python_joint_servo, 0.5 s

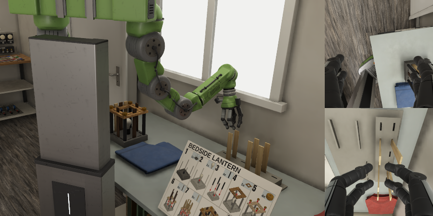R joints 37 16 21 81 98 155 98, 418 -533 236, -13 -22 -97, 87 -49 0, 22, tips 18 -19 146, 18 19 147, -18 19 147, -18 -19 147. L joints 30 -3 84 37 105 165 -147, 470 421 341, 0 -1 -100, 75 -66 0, 126, tips 18 74 147, 18 -74 147, -18 -74 147, -18 74 147. Torso joints 835. Base. Camera -1037 -604 826, 90 26 -34, 29 -95 4
right.servo_j([0.652, 0.279, 0.368, 1.421, 1.703, 2.710, 1.714])
right.gripper.move(0.022)
right.move_thumb(0.018, -0.019, 0.146)
right.move_index(0.018, 0.019, 0.147)
right.move_middle(-0.018, 0.019, 0.147)
right.move_ring(-0.018, -0.019, 0.147)
left.servo_j([0.528, -0.056, 1.465, 0.653, 1.834, 2.881, -2.558])
left.gripper.move(0.126)
left.move_thumb(0.018, 0.074, 0.147)
left.move_index(0.018, -0.074, 0.147)
left.move_middle(-0.018, -0.074, 0.147)
left.move_ring(-0.018, 0.074, 0.147)
torso.move(0.835)
base.move(0.000, 0.000, 0.000)

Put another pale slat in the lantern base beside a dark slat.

right.servo_j([0.665, 0.319, 0.306, 1.413, 1.739, 2.659, 1.808])
right.move_middle(-0.018, 0.019, 0.146)
left.servo_j([0.526, -0.057, 1.467, 0.653, 1.832, 2.881, -2.558])
